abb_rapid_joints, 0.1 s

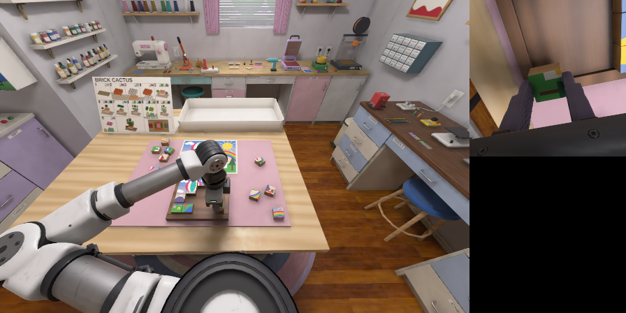R joints -77 88 84 142 87 96 29, 540 34 73, 0 0 -100, 100 -7 0, 35. Torso joints 648. Base. Camera 251 -5 582, 70 -5 -71, -7 -100 0
MoveAbsJ [-77.0,87.9,83.7,141.8,86.6,95.7,29.0], vmax, fine, tool0;
g_MoveTo 35.1;
Set_torso [648.0];
Set_base [0.0,0.0,0.0];

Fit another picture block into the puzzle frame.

MoveAbsJ [-77.2,87.1,86.1,141.9,88.9,94.8,29.1], vmax, fine, tool0;
g_MoveTo 30.1;
Set_base [-0.1,0.1,0.0];
